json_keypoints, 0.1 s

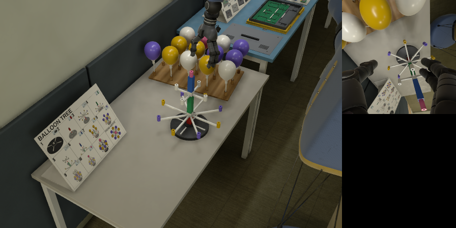R 707 -411 1054, 8 23 -97, -87 48 4, 111, tips 0 -67 177, 15 66 178, -15 67 178. Base. Camera 218 1142 2138, 29 -69 -67, -92 -39 -1
{"arm": {"points": [696.8, -438.3, 1170.6, 764.2, -442.8, 1051.6, 649.3, -379.3, 1056.7], "thumb": [0.0, -67.4, 176.9], "index": [15.2, 66.2, 178.0], "middle": [-15.2, 66.8, 177.8]}, "base": [0.0, 0.0, 0.000]}

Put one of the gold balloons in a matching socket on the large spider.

{"arm": {"points": [688.1, -487.1, 1149.9, 759.7, -496.8, 1033.7, 655.7, -416.3, 1037.5], "thumb": [0.0, -67.3, 176.6], "index": [15.2, 65.9, 178.2], "middle": [-15.2, 67.2, 177.9]}, "base": [0.0, -0.1, 0.001]}
